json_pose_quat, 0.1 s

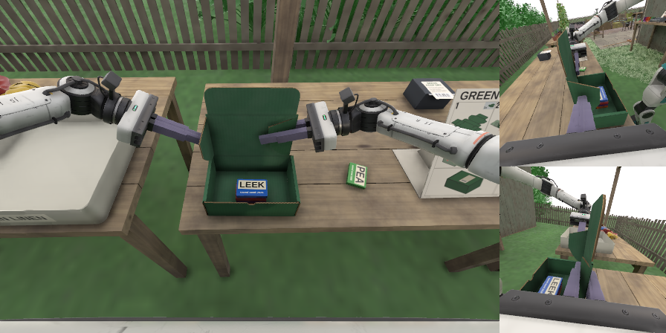R 549 -38 962, 0 97 -26, 100 0 0, 11. L 529 127 973, -1 -88 -48, -100 1 0, 0. Base. Head 0 53. Camera 145 0 1362, 61 0 -80, 0 -100 0
{"right": {"position": [0.549, -0.038, 0.962], "rotation": [0.432, -0.562, -0.559, -0.430], "gripper": 0.011}, "left": {"position": [0.529, 0.127, 0.973], "rotation": [0.363, 0.604, -0.611, 0.361], "gripper": 0.000}, "base": [0.000, 0.000, 0.000], "head": [0.000, 0.919]}

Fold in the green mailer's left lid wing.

{"right": {"position": [0.548, -0.035, 0.962], "rotation": [0.430, -0.562, -0.560, -0.431], "gripper": 0.000}, "left": {"position": [0.529, 0.116, 0.974], "rotation": [0.364, 0.603, -0.609, 0.365]}, "head": [-0.003, 0.918]}
